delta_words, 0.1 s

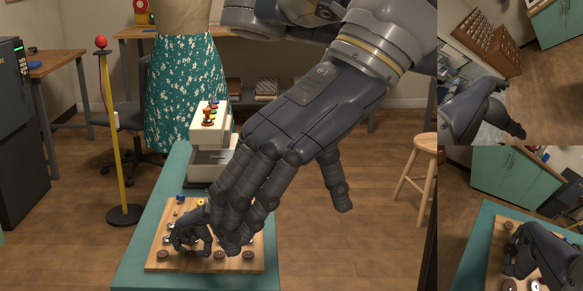R -92 644 854, -6 99 -11, -91 0 41, 14, tips 17 25 107, 18 64 108, 6 44 74, -10 40 66, -21 39 60. L 52 211 336, 0 100 0, 95 0 31, 96, tips 15 12 123, 21 -106 124, 4 -106 125, -13 -107 122, -28 -104 102. Base. Camera 661, -2 39 92, 100 4 0

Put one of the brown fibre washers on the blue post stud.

R down 1 tipaway 0 close 14t500504498i500495498m500500497r500501498l500500498 L right 0
